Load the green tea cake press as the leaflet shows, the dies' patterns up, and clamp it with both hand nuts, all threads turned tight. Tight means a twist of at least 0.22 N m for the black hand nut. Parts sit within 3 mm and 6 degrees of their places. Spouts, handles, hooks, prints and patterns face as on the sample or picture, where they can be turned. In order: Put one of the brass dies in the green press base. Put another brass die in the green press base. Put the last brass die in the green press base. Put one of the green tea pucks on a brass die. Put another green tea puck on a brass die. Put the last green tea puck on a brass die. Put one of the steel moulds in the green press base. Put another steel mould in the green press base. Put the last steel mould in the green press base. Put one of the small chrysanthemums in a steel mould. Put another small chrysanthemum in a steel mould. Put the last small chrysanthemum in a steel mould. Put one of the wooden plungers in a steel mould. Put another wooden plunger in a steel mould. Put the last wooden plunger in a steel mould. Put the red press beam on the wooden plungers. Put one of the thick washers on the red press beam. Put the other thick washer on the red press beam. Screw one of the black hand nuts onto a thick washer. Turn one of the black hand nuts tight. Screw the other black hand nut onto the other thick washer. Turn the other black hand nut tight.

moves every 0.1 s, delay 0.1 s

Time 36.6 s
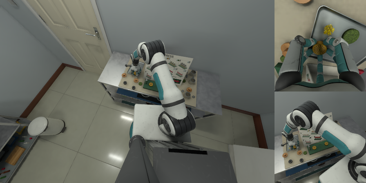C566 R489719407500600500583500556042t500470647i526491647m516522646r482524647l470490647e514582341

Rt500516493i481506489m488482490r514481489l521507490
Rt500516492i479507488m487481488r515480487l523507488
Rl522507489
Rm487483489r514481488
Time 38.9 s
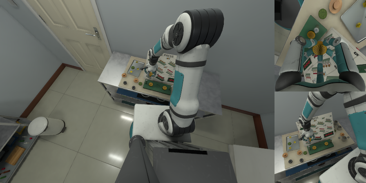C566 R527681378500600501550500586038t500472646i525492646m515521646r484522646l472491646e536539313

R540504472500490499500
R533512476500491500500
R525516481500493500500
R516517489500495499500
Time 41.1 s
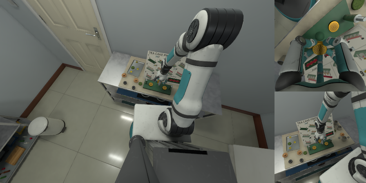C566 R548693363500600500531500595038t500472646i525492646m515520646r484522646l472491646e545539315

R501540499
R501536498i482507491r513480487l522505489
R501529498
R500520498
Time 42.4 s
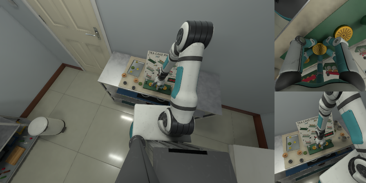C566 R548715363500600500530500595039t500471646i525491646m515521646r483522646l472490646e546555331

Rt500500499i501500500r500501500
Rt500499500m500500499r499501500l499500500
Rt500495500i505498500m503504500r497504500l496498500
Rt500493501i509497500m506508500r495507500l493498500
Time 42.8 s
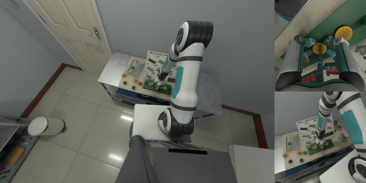C566 R548715363500600500530500595043t500469646i527491646m516522646r482524647l470490647e546555331

Rt500495500l495498500
Rt500499500i504499500m503504500r498503500l498500500
hold
R501497499
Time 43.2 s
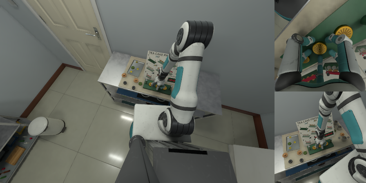C566 R548715363500600500530500595057t500463646i535488646m521529646r478529647l465488647e546555331

R500486499
R499472501t500501500i499501500r501499500l501500500
R493462506500499500500m499499500l502501500
R485457511500498500500t500506498i491503497m495493497r506492497l509503497
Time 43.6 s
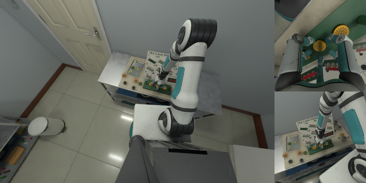C566 R547707364500600500530500595056t500464646i534489646m521529646r479529647l466489646e545548324

R477459518500497500500t500502500i498501500m499498500r501498500l502501500
R471464524500497500500t500504499i495502498m497496499r504495498l505502498
R467470528499497501500t500508497i489503496m493491496r507490496l511504496
R464475529499497501500t500499500i500500501m500500501r500500501l500500501
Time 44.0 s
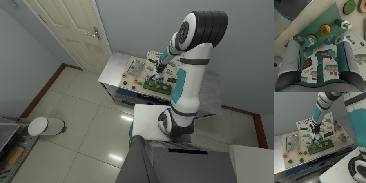C566 R538692371501600501526499596048t500468646i530490645m519526645r481525646l470490645e540542318

R462480529500497500500t500496501i505498502m503504502r497505502l495498502
R461484529501497500500t500494503l492497503
R460490530501497501500
R459496531500497501500
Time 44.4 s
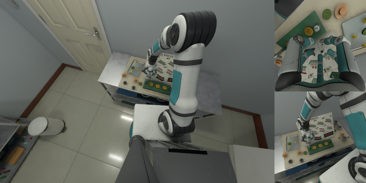C566 R520683386501600500521500598050t500467646i531490646m519527646r481526646l469490646e531544320

R458502531500496501500
R459506531
R461510531501497500500
R464513533501496500500
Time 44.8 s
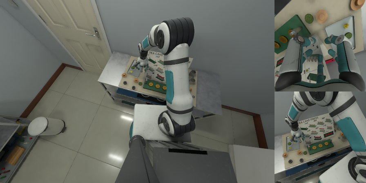C566 R502684399500600500517500599051t500466647i532490646m520527646r481527646l468490646e522555328

R467518534500497501500
R471522535500497501500
R477527535501497501500
R481529534501497500500
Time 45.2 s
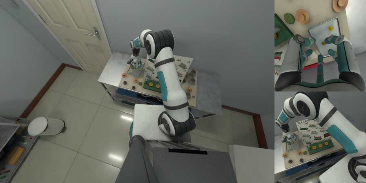C566 R487693414500600499512501599051t500466647i532490646m520527646r481527646l468490646e515574338

R485529528501497500500
R488527521
R494521513501498501500
R498515507
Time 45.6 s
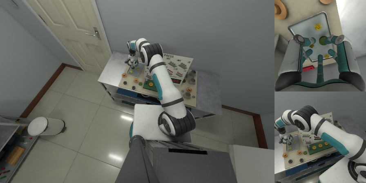C566 R481706425501600499509501600051t500466647i532490646m520527646r481527646l468490646e512593343

R500508502
hold
hold
hold
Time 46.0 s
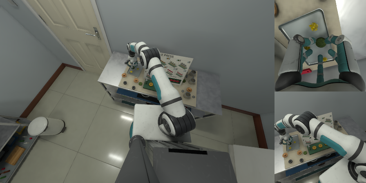C566 R480709427500600500507500600051t500466647i532490646m520527646r481527646l468490646e512596344

R501499500
hold
hold
hold
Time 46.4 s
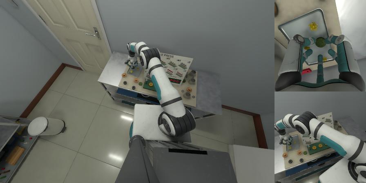C566 R480709427500600500508500600051t500466647i532490646m520527646r481527646l468490646e512596344

R502511499
R503522499t500502499m499499500r500499500l501500500
R503524499t500506499i497501500m497496500r502496500l504501500
R501516500
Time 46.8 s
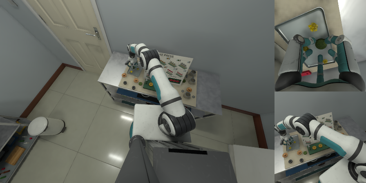C566 R481714427500600500508500600051t500466647i532490646m520527646r481527646l468490646e512600344

R501509499t500504500i496501500m497496500r503497500l504502500
R501502498501499500500t500503500i496501500m497496500r503497500l504502500
Rt500503500m497496500r503497500l504501500
R501498499500500500500t500499500i496501500m501500500r502496500l504501500
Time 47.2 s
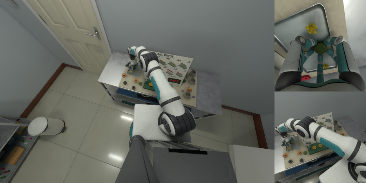C566 R481719427500600500507500600040t500472646i528491646m516523647r484523646l473492646e512603345

R501499499i501500500r503496500l505501500
Rt500501500i499501500m499497499r501499500l501500500
R501499499500499500500t500505498i494502497m495493497r503496497l505502497
Rt500509497i489504495m492489495r505492495l509503495
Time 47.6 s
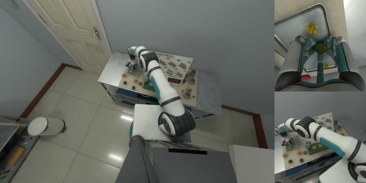C566 R481719427500600500507500600039t500471646i529491647m517523647r485521647l476492647e512604345

Rr506492495l510504495
Rr506492496
R501496498i490504496
R501484498m493490495
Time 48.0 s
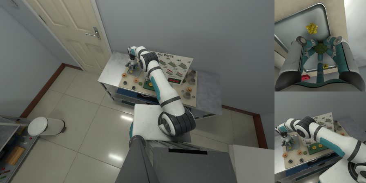C566 R481719427500600500506500600036t500474646i527491646m515521646r486520646l477492646e512604345

R502470496t500507497i489504496
R508461487r506491495l510504495
R515458477
R521459469500499500500t500508497i489504495m493489495
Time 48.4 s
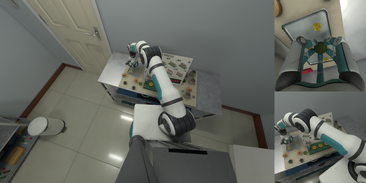C566 R483707424500600500506500600036t500474646i527491646m515522646r486520646l477492646e513592343

R524464464
R527469462
R530473461
R533477460499499500500
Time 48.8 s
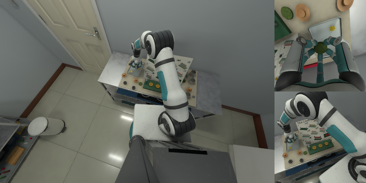C566 R495691407500600501505499600035t500474646i527491646m515521646r486520646l477492646e520562332

R534480460
R536484460
R537487460
R538490460499499500500
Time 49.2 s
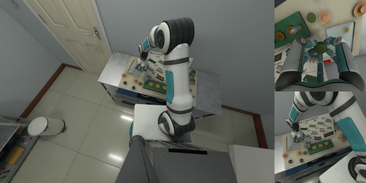C566 R508685392500600500504500600035t500474646i527491646m515521646r486520646l477492646e525550324

R537494460
R536501460
R534509462500499499500
R528518470
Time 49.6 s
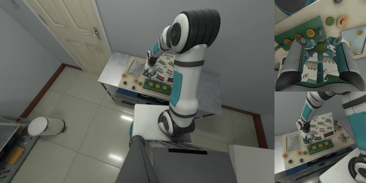C566 R525685374500600500503500600035t500474646i527491646m515521646r486520646l477492646e534539314

R519524479
R510524488
R505518495
R502510498i488503495m493488494r507492496l510504496
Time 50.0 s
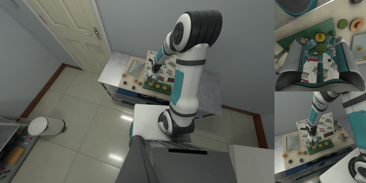C566 R530694368500600500502500600035t500474646i527491646m515521646r486520646l477492646e536542317

hold
hold
R501499499
hold
hold
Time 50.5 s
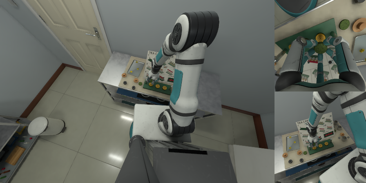C566 R531695368500600500502500600035t500474646i527491646m515521646r486520646l477492646e536543319

hold
R501513499
R501527499
R501533499
R501529499t499508496i489505495m492489494r505492496
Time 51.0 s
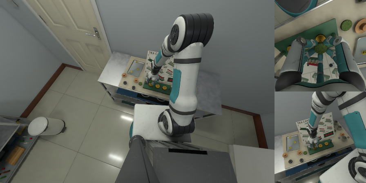C566 R531703368500600500502500600035t500474646i527491646m516521646r486520646l477492646e535549326

R501522499
R501514499
R501507499
hold
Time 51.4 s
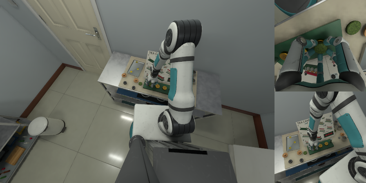C566 R531712368500600500502500600035t500474646i527491646m515522646r485520646l477492646e535555330

hold
R501499499500499500500t500506498i491503497m494491496r505494497l507503497
Rt500502499i497501499m498497499r502498499l503501499
Rt500499500i501500500m500501500r500501500l499500500
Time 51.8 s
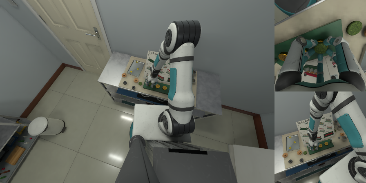C566 R531712368500600500502500600036t500474646i527491646m515522647r485520646l476492646e535555330

hold
Rt500499500i501500500m500500499r500501500l499500500
Rm501500500r499500500
Rt500497500i503499500m502502500r498502500l497499500
Rt500494500i506498500m504505500r495506500l493498500
Ri505498500r496506500
R501497499t500497500i502499500
